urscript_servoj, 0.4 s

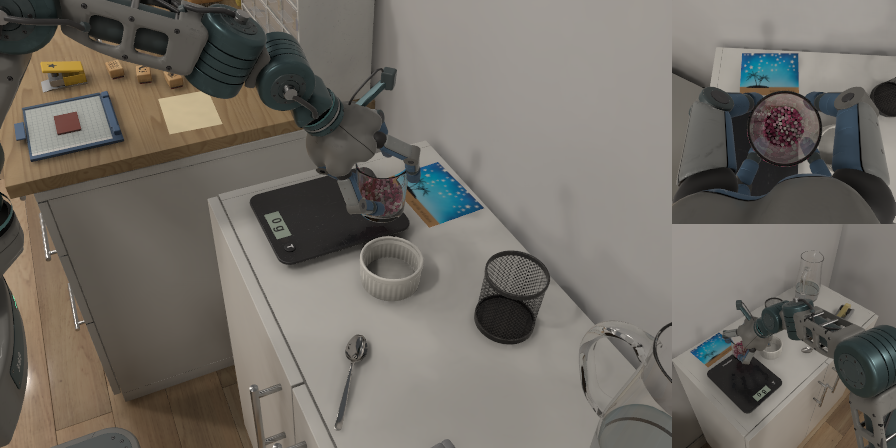R joints -52 69 27 94 -13 25 124, 713 38 106, 58 4 -82, -53 -74 -41, 77, tips 0 -47 157, 48 0 157, 0 49 157, -48 0 157. Torso joints 503. Camera 344 -627 709, 30 67 -68, 92 -40 1
servoj([-0.9123, 1.2047, 0.4650, 1.6377, -0.2239, 0.4408, 2.1647])
rq_move(133)
set_thumb([0.000, -0.047, 0.157])
set_index([0.048, 0.000, 0.157])
set_middle([0.000, 0.049, 0.157])
set_ring([-0.048, 0.000, 0.157])
set_torso([0.503])

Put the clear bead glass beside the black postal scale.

servoj([-1.0324, 1.3740, 0.2689, 1.9343, -0.2732, 0.3665, 2.0768])
rq_move(156)
set_thumb([0.000, -0.037, 0.155])
set_index([0.030, 0.000, 0.153])
set_middle([0.000, 0.030, 0.153])
set_ring([-0.031, 0.000, 0.153])
